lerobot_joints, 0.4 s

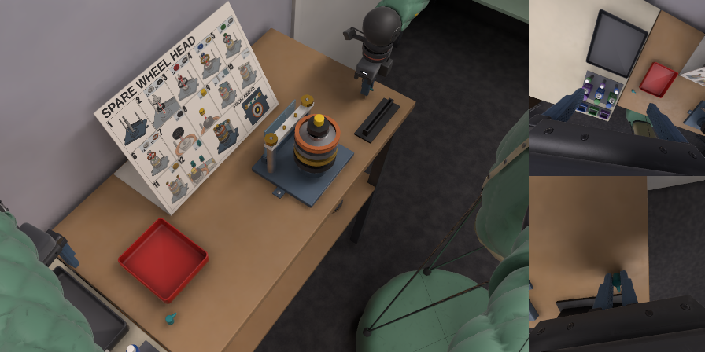R joints 77 65 -108 133 -115 73 77, 501 -278 886, 0 0 -100, -7 -100 0, 14. L joints -31 117 20 100 111 -72 19, 709 593 1185, 0 0 -100, 0 -100 0, 110. Torso joints 780. Camera 298 659 1903, 26 -47 -84, -88 -47 -1
{"right_j1.pos": 77.4, "right_j2.pos": 65.2, "right_j3.pos": -108.2, "right_j4.pos": 133.1, "right_j5.pos": -115.4, "right_j6.pos": 72.5, "right_j7.pos": 77.0, "right_grip.pos": 13, "left_j1.pos": -31.0, "left_j2.pos": 117.3, "left_j3.pos": 19.7, "left_j4.pos": 100.5, "left_j5.pos": 111.2, "left_j6.pos": -72.5, "left_j7.pos": 19.1, "left_grip.pos": 100, "t1.pos": 779.8}

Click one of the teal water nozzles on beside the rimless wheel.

{"right_j1.pos": 83.2, "right_j2.pos": 61.3, "right_j3.pos": -105.2, "right_j4.pos": 135.0, "right_j5.pos": -108.1, "right_j6.pos": 77.5, "right_j7.pos": 81.5, "right_grip.pos": 0, "left_j1.pos": -31.0, "left_j2.pos": 117.4, "left_j3.pos": 19.7, "left_j4.pos": 100.4, "left_j5.pos": 111.2, "left_j6.pos": -72.6, "left_j7.pos": 19.1, "left_grip.pos": 100, "t1.pos": 778.8}
